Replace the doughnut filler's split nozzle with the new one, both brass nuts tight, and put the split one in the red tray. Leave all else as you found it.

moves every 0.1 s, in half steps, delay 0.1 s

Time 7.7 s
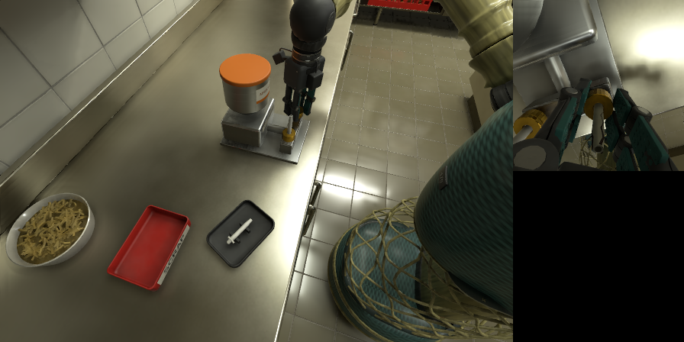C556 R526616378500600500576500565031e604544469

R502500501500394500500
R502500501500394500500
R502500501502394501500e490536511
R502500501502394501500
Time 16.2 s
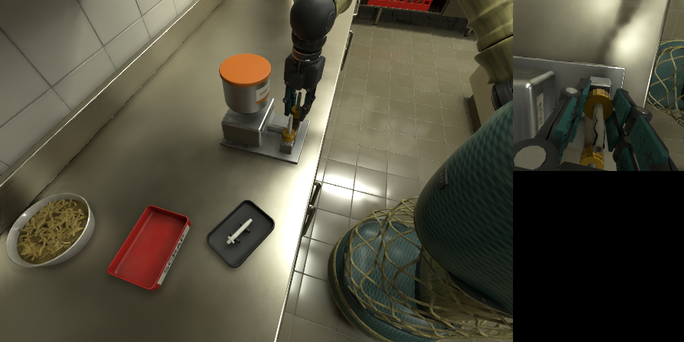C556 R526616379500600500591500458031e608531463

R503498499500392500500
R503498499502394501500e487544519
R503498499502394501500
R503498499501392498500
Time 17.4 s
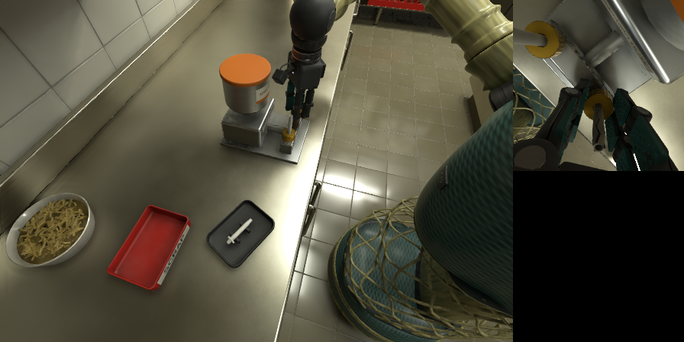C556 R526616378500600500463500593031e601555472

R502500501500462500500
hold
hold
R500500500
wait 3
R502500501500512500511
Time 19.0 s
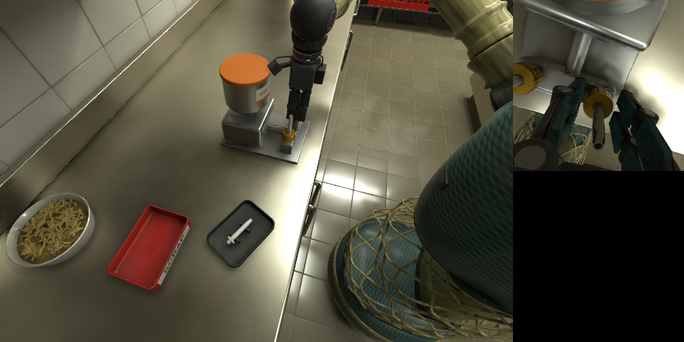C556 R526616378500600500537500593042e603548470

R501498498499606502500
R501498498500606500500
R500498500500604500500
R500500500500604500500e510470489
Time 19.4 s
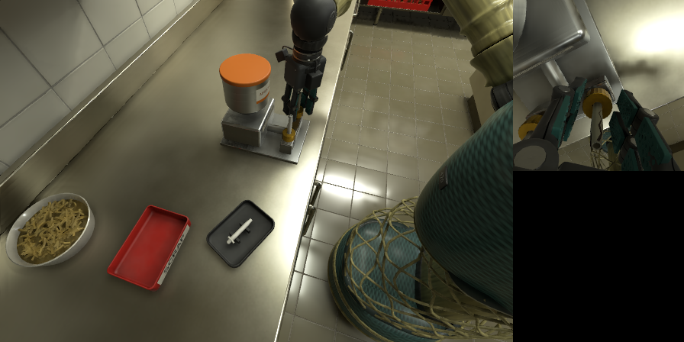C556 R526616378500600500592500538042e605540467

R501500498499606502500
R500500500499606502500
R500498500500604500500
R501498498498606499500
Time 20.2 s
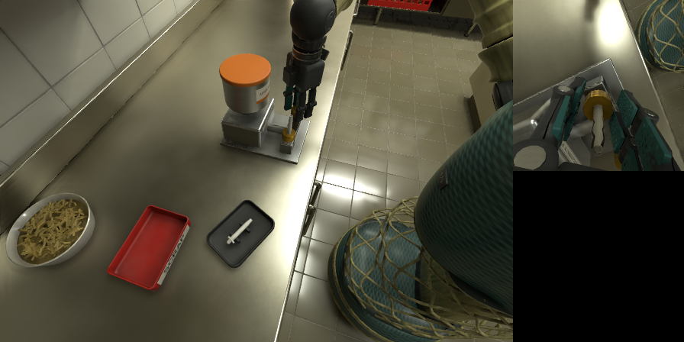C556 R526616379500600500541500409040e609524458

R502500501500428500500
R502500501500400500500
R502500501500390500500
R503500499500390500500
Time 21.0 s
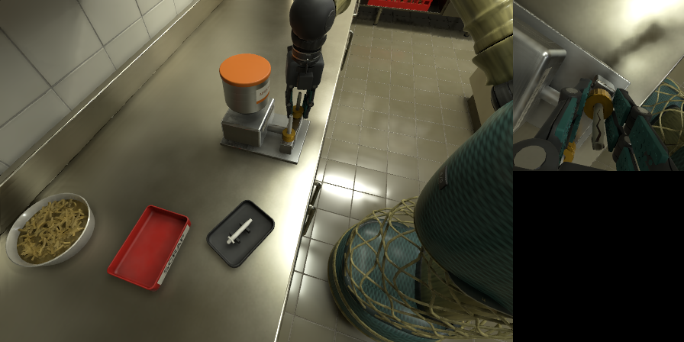C556 R526615379500600500600500506031e606537466

R503500499500392500500
R503500499500392500500
R503500499500392500500
R503500499500392500500
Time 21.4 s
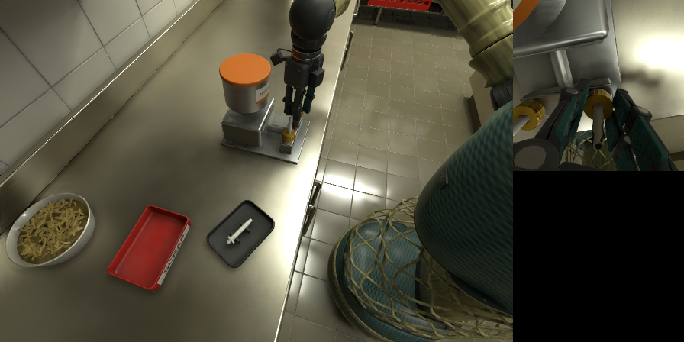C556 R525615378500600500565500576031e604546469

R503500499502392501500
R503500499502392501500e492538512
R502500501500392500500
R502500501501394498500
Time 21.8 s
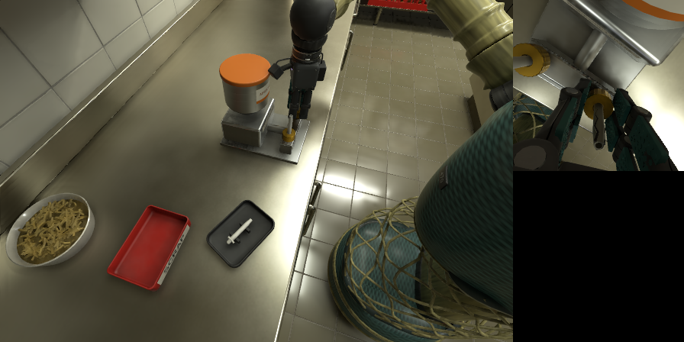C556 R525615378500600500492500600031e602553472

R502500501503420499500
R502500501500462500500
hold
hold
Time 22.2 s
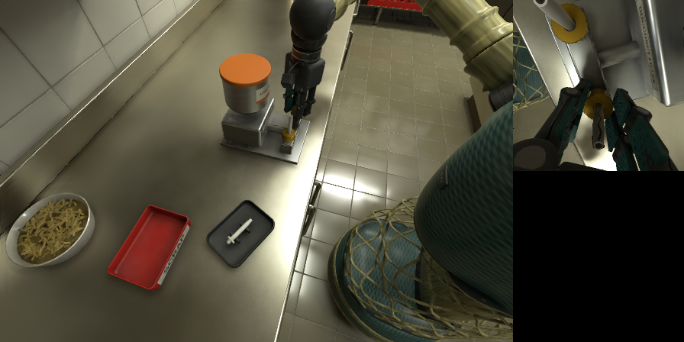C556 R526615378500600500441500580031e601557473

R500500500
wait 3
R502500501500512500511
R502500501500528500500
R502502501501560498500
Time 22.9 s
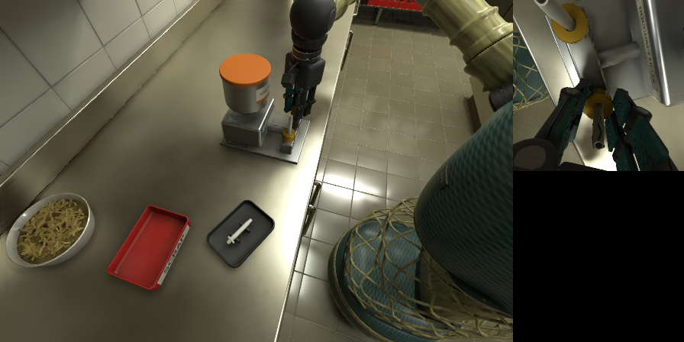C556 R526615378500600500443500582031e601557473

R502502501501590498500
R502500501500604500500
R502498501500606500500
R501498498500606500500e507472492
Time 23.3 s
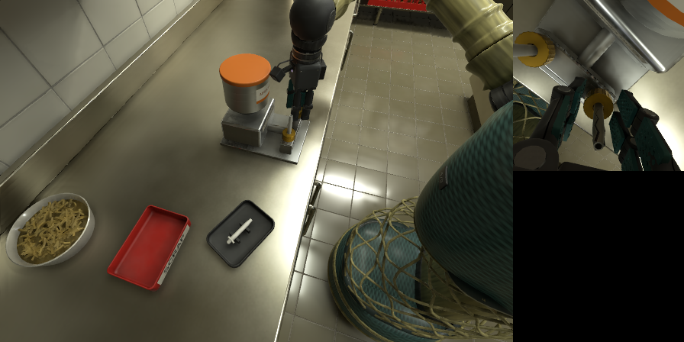C556 R526616379500600500498500600042e602552471

R501500498500606500500
R500500500500606500500
R500498500500606500500
R501498498500604500500
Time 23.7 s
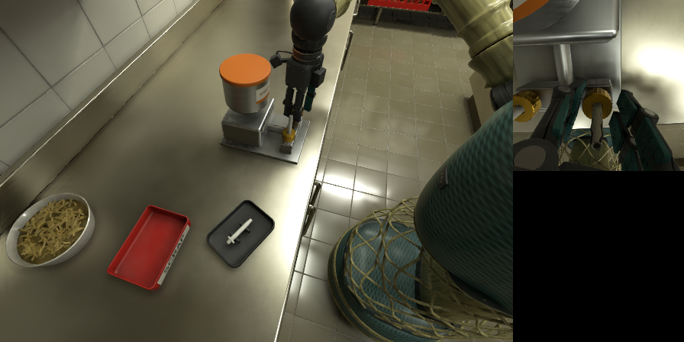C556 R526616379500600500571500571042e604545469

R501500498500604500500
R500500500500606500500
R500498500499606502500e512466485
R500498500499606502500
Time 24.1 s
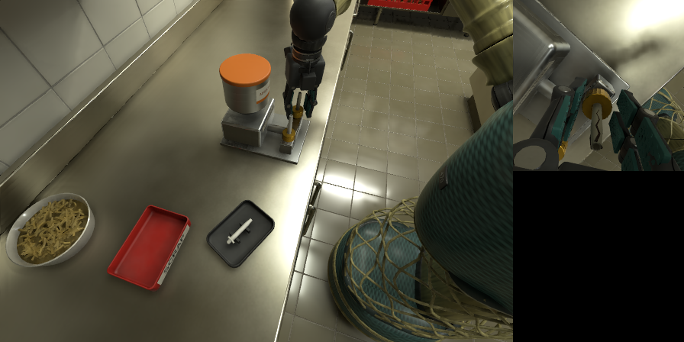C556 R526616379501600500600499500042e606536465

R500500500500604500500
R499498497500606500500
R499498497500608500500
R501498498500588500480
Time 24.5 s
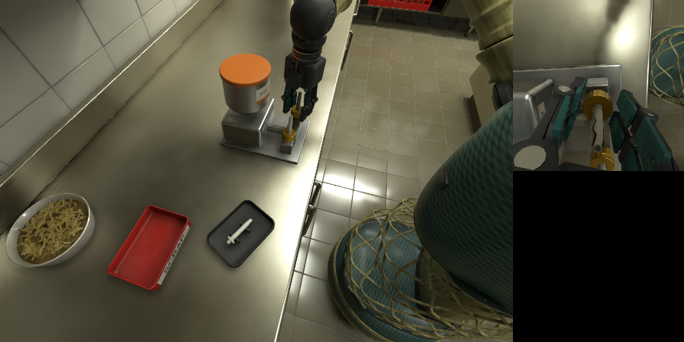C556 R526616379500600500570500428042e608528461

R500498500500536500500
R500500500500478500500
R502500501500428500500
R502500501500400500500
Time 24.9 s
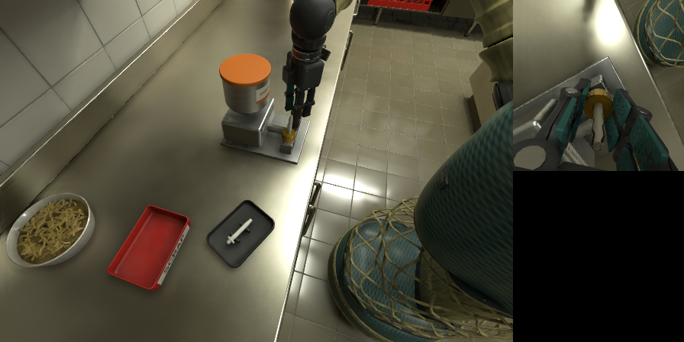C556 R526615379500600500545500411031e609524458

R501500498500392500500
R501500498500392500500
R501500498500392500500
R503500499500392500500
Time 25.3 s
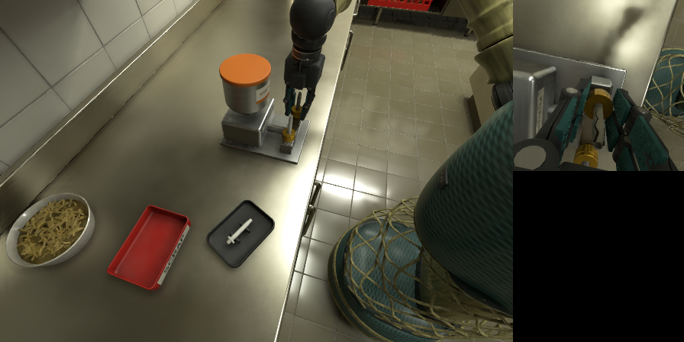C556 R526615379500600500594500467031e607533464

R503500499500392500500e488546521
R503500499500392500500
R503500499500392500500
R503500499500394500500
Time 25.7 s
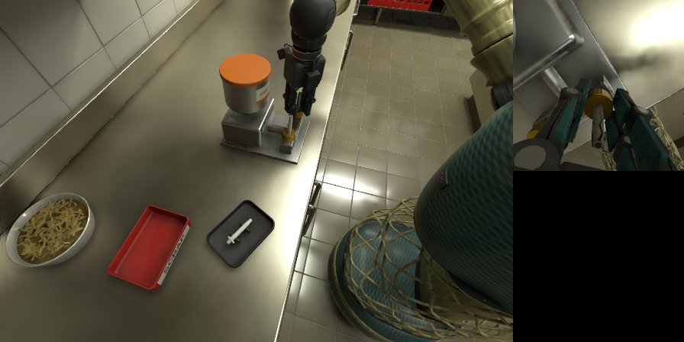C556 R526615379500600500590500545031e605542468

R503500499500394500500
R503500499500392500500
R503500499500392500500e490538511
R503500499500392500500
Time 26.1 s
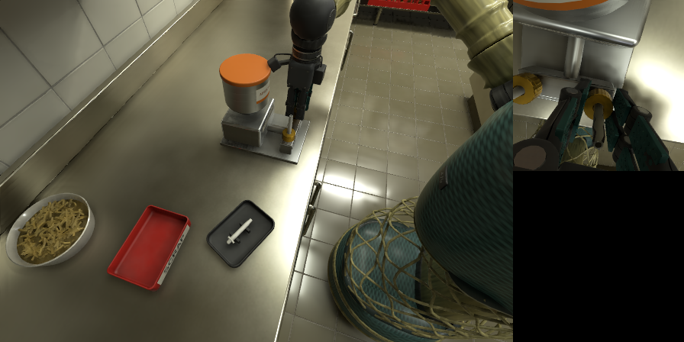C556 R525615378500600500531500595031e603549471

R503500499500392500500
R503500499502394501500
R503500499502422501500
R503500499503462499500
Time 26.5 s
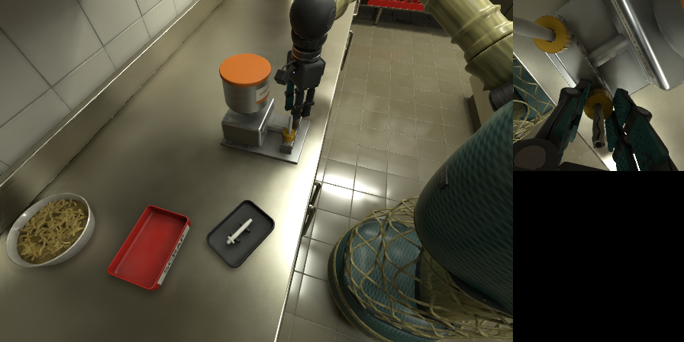C556 R525615378500600500454500589031e601556472

hold
R503500499500498500500
R503500499500500500500
R500500500
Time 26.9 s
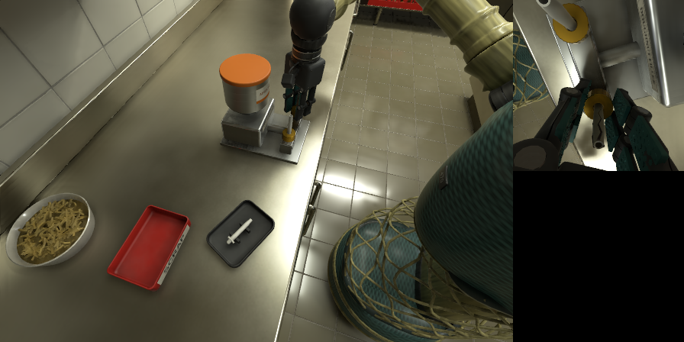C556 R525615378500600500440500580031e601557473

hold
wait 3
R503500499500512500511
R503500499500530500500
R503500499500560500500
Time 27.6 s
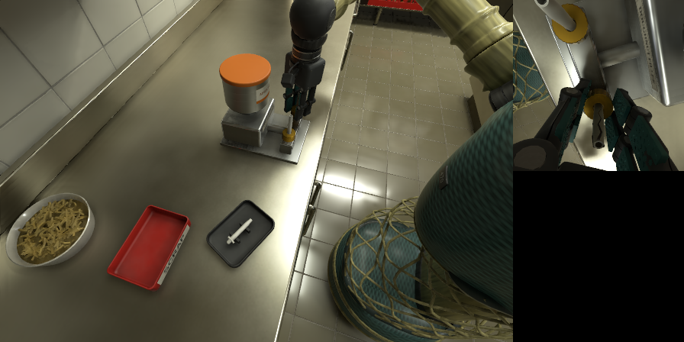C556 R526615378500600500443500582031e601556473

R500500500500588500500
R500500500500602500500
R500500500500606500500
R500498500500606500500e508470490
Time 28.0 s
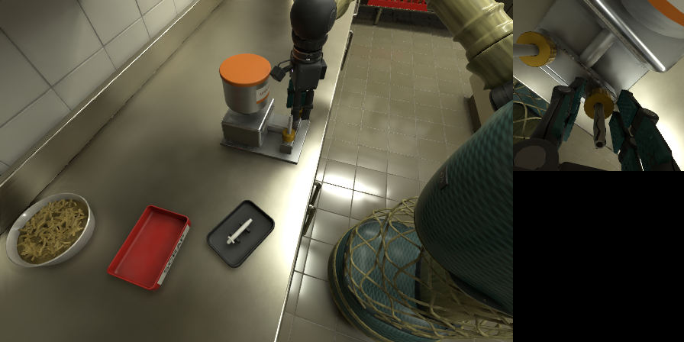C556 R526615378500600500498500600042e602551471

R500498500500606500500
R500500500500606500500
R501498498500606500500
R501498498500604500500
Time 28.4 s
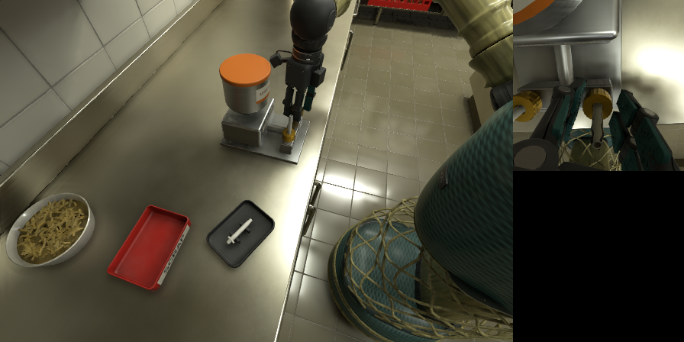C556 R526615379500600500570500571042e604544469

R500498500499604502500
R500500500499606502500e511468487
R500500500498606499500
R498500499498606499500
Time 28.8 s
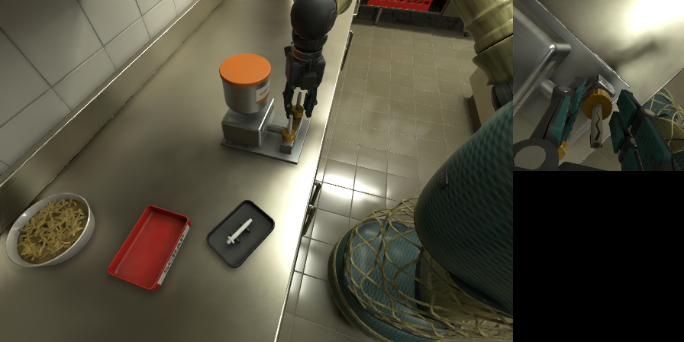C556 R526615379500600500600500500042e606536465

R501498498500604500500
R503498499500606500500
R500498500500608500500
R500498500500588500480
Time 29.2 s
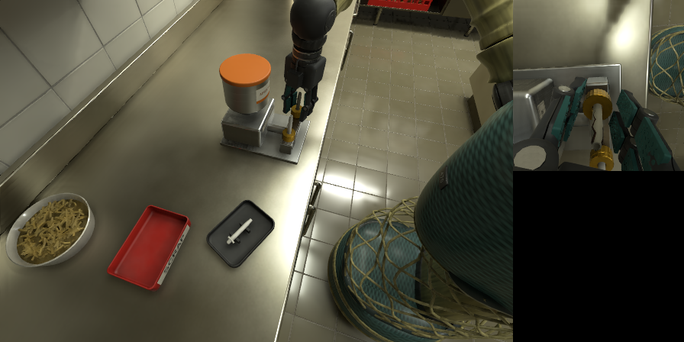C556 R526615378500600500570500428042e609527461

R501498498500536500500
R500500500500478500500
R501500498500428500500
R503500499500398500500
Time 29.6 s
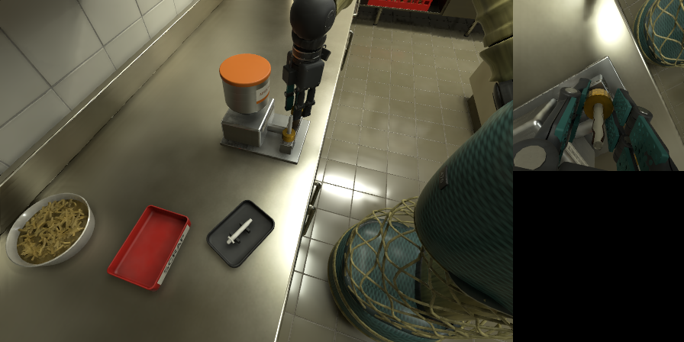C556 R526615379500600500545500411032e610523458

R501500498500390500500
R501500498500392500500
R501500498500392500500
R503500499500392500500
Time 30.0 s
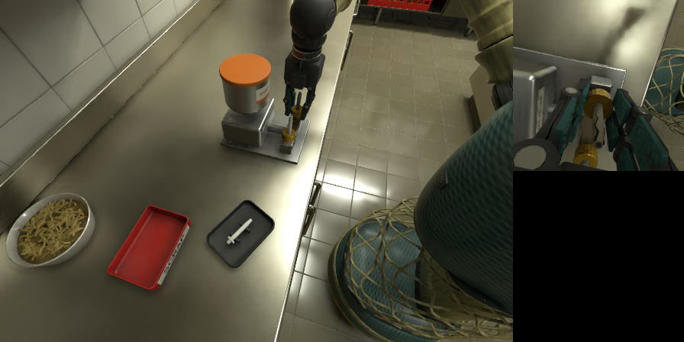C556 R526615379500600500594500467031e607532463

R503498499500392500500
R503498499502392501500e487544519
R503498499502392501500
R503498499500392500500
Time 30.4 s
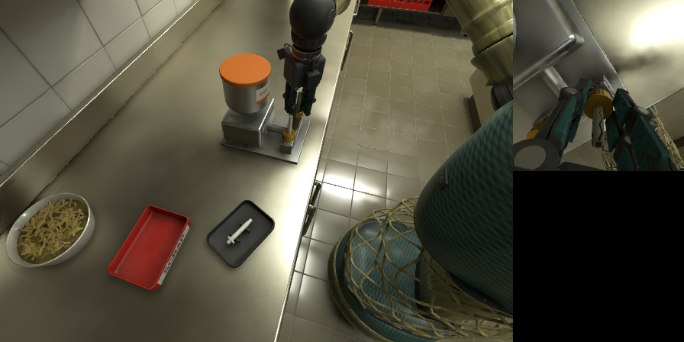C556 R526615378500600500590500545031e605541468

R503498499500392500500
R503498499500392500500
R503498499500394500500
R503498499500394500500
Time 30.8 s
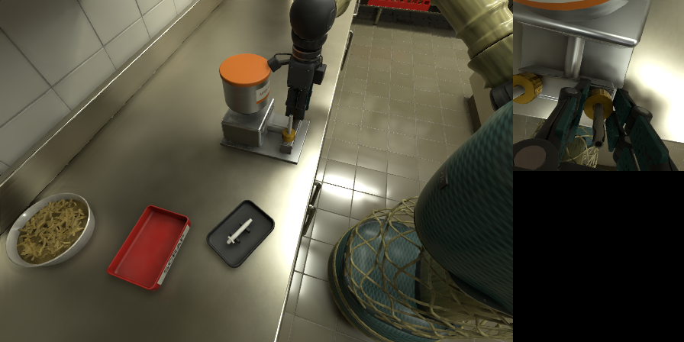C556 R526615378500600500531500595031e603548470

R503498499500392500500e490536509
R501498498500392500500
R501498498501420498500
R503496499502464501500
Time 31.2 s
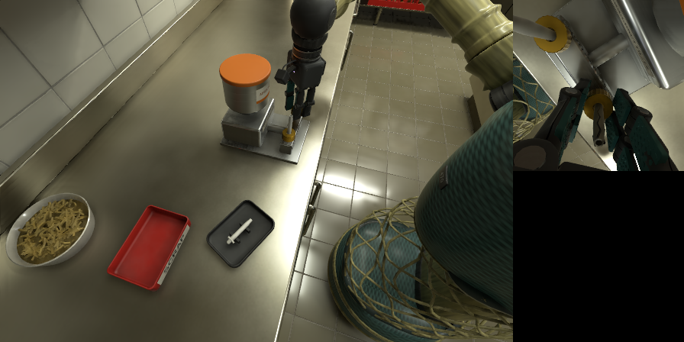C556 R526615378500600500454500589031e601555472

R503496499
R503496499500498500500
hold
R500498500
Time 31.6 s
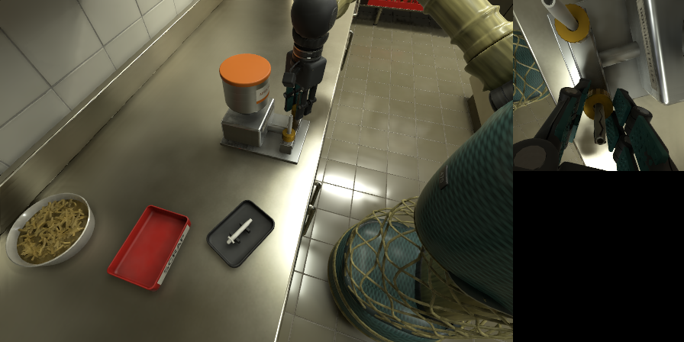C556 R526614378499600500440500580031e601556472

hold
R500490500
R501476498
R501454498
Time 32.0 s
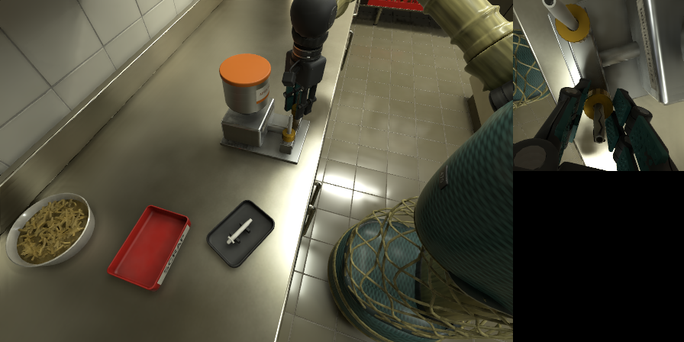C556 R526613378500600500440500580031e601556472

R500430500
R500418500
R500416500e506470489
R502430505
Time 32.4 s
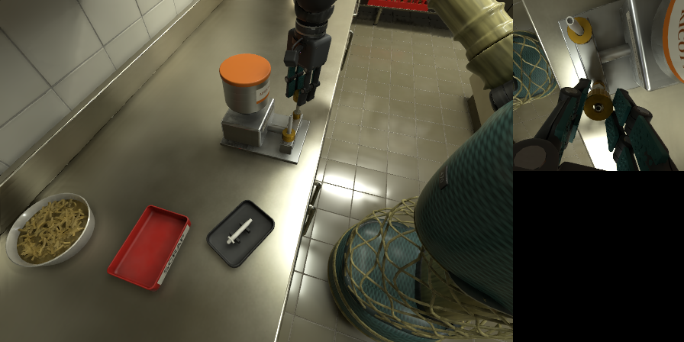C556 R526600378500600500440500580031e603550471

R505448515501502498500
R511466529
R518484545500502500500
R521504554500504500500
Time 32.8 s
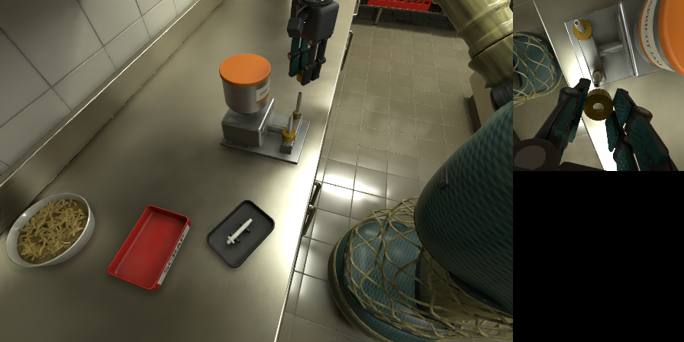C556 R527588382500600500441500580031e606546471

R520520556500504500500
R517542553500504500500
R519566549500506500500
R516584544500506500500
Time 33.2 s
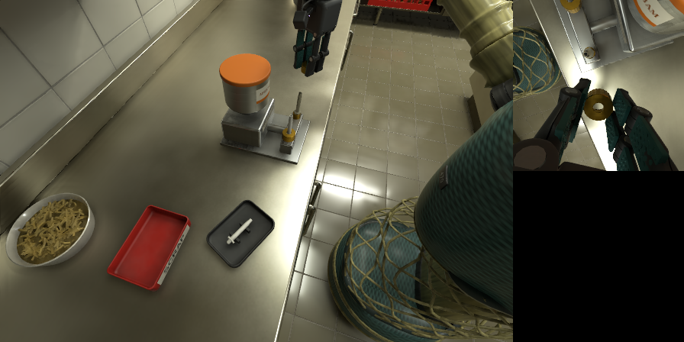C556 R531592393500600500443500582031e616551478

R515592541500506500500
R510594531
R508592520502504501500e512548519
R505586510
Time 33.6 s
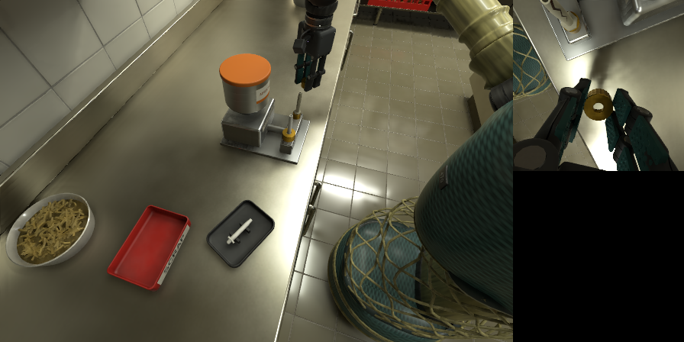C556 R535612402500600499446500584031e623561484

R501578503
R501558498
R501538498500500500515
R500518500
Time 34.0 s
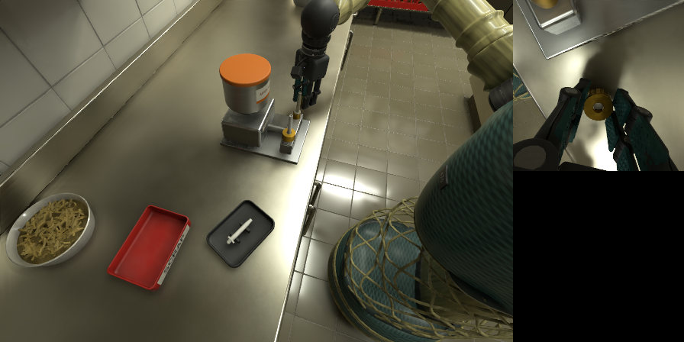C556 R535629404500600500447500585031e623569486

R500506500
hold
hold
hold
R500486500
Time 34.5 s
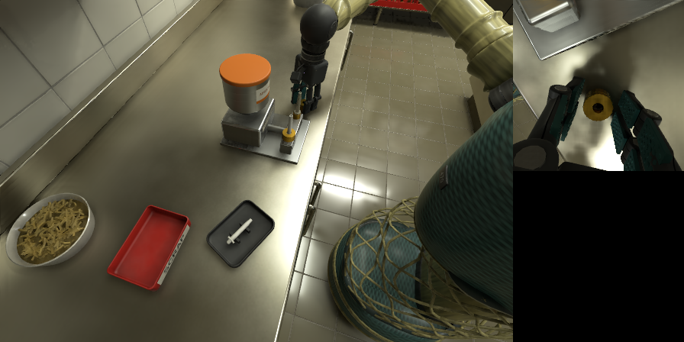C556 R535631404500600500447500585047e623570486

R501470498
R502456494502504501500
R503450486503508503500
R504456472507518509500
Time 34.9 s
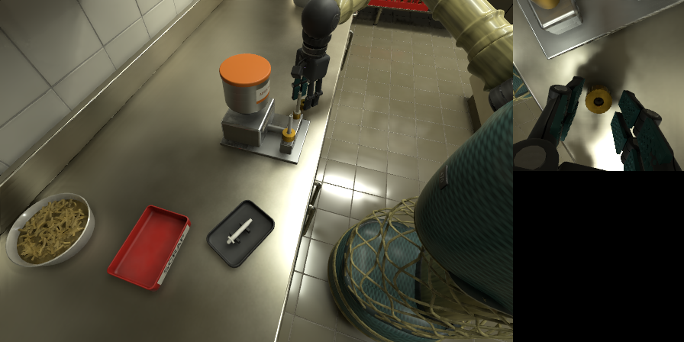C556 R536626403500600501448499586047e623567486

R507464456512532515500e480468484
R510460436516548521500e464448470
R512452424518558526500e451422453
R513450417520564533500e440408436
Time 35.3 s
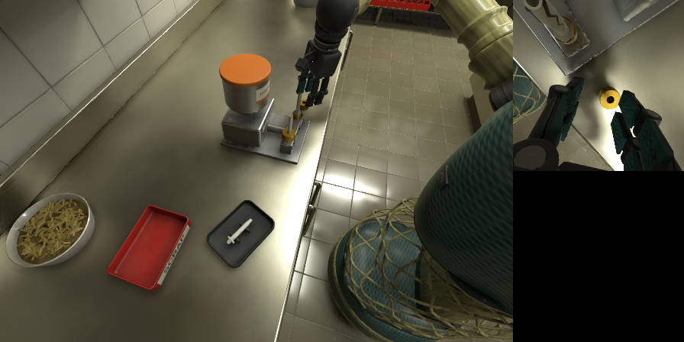C556 R537617395490599510470488595047e619558482

R510456419519566536500e435406426
R502466429516566540500e432410416
R496474439514566543500e435416413
R491482448510564548500e439428410
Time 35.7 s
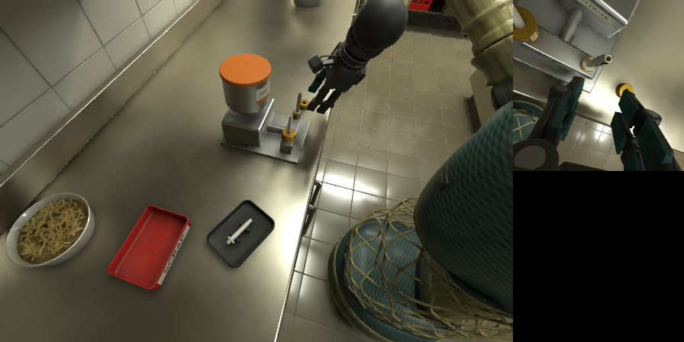C556 R539607378475591533523473593047e605538466

R488490455510560550500e439438408
R485498465509556552500e440446406
R483500471508552550500e444452406
R486504480507540541500e464450415
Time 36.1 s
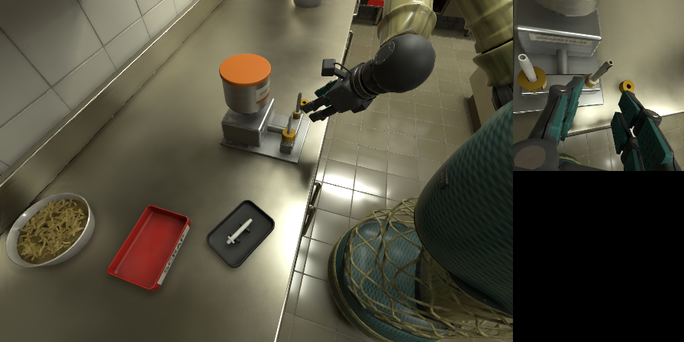C556 R536605368463576554570484570047e592524446

R486506491504528529500e486446425
R488512504503516516500e505450444
R489516513500508506500e515460465
R494512511499502502500e512478483
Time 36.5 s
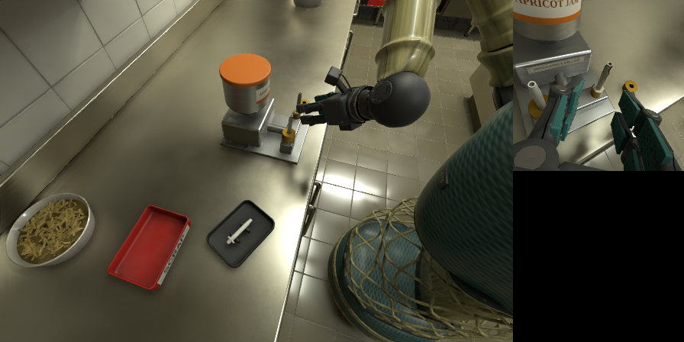C556 R533607366461564566586499551047e587513430

R499502504
hold
hold
R496506505500500500497
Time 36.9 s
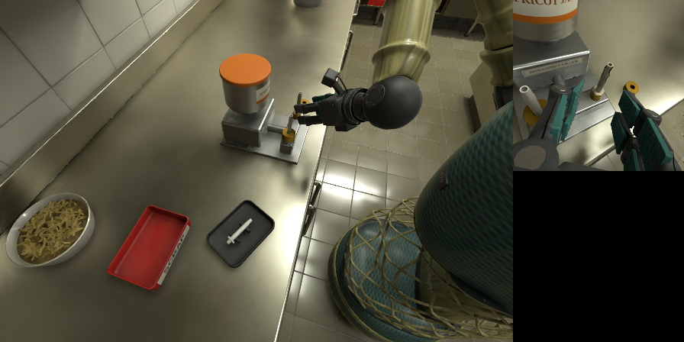C556 R532608368461564566586500551047e589510428

R493512513500500500486
R489520519
R487524523500500500494
R489522519
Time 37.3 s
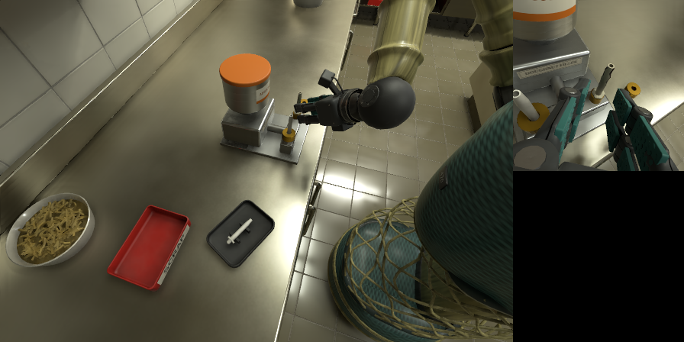C556 R531611370462564566586500550033e588512430

R491514514
R495506507
hold
R500500500
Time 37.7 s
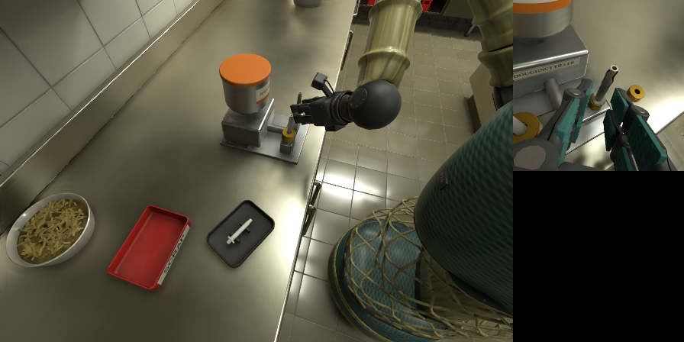C556 R529614374462564566586500550026e587514431

R500500500500500500474
hold
hold
hold
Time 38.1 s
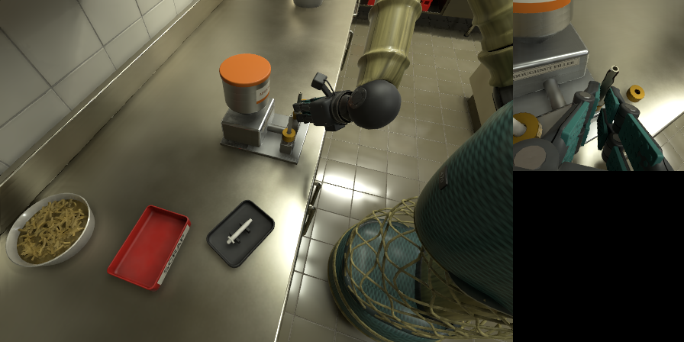C556 R529614374462564566586500550009e588514432

hold
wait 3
R501486498
R501468498499500502500
R503452491494504504500
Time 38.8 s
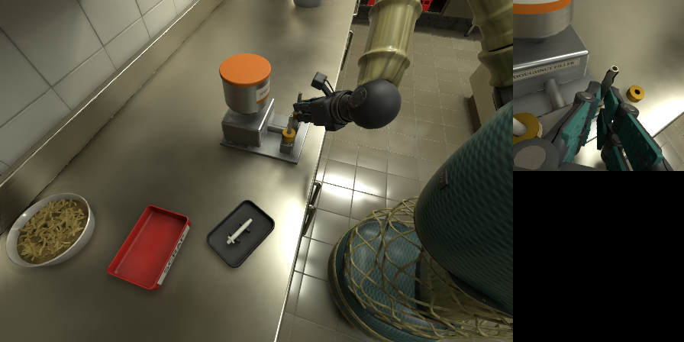C556 R529613374461564566586500551009e588514432

R504444482488506509500
R505434468481512517500e533480510
R507426458475516523500e531480507
R502432452472518524500e525482501
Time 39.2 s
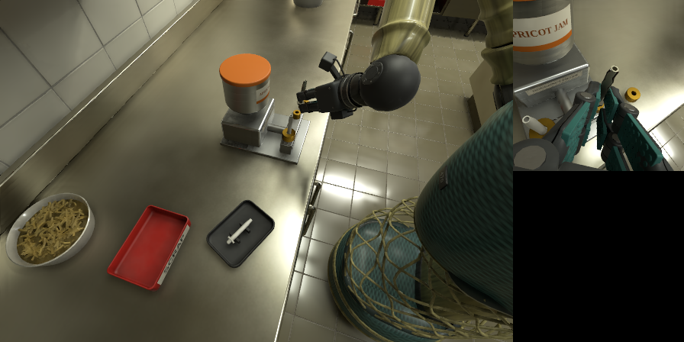C556 R529601370460567563588510546009e595509433

R488444449470518523500e513488494
R468456440468522525500e493494485
R451466429463524527500
R436478422461526526500
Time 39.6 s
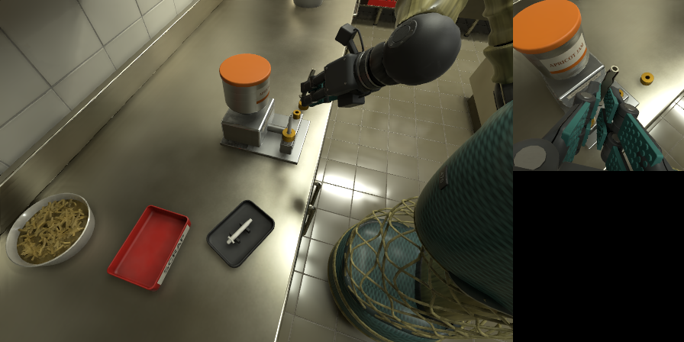C556 R525588356455573552589538524009e596506430

R426488421459526526500
R422498421460524524500
R419504424460524524500e442528471
R416510427458524521500
